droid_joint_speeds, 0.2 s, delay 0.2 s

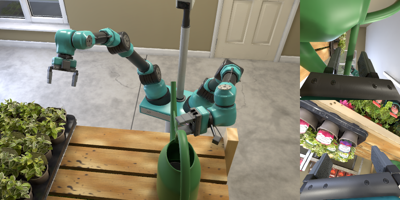R joints -13 30 38 -16 74 -46, 731 -315 1440, 65 15 -74, -63 66 -42, 94. L joints -3 30 43 58 49 12, 785 246 1458, 71 -70 4, -12 -6 99, 43. Camera 1468 433 2232, -67 -30 -68, -40 92 -1

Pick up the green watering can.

[0.00, 0.00, 0.00, 0.00, 0.00, 0.00, 0.00, -0.05, 0.09, -0.13, -0.06, -0.01, 0.07, 0.54]
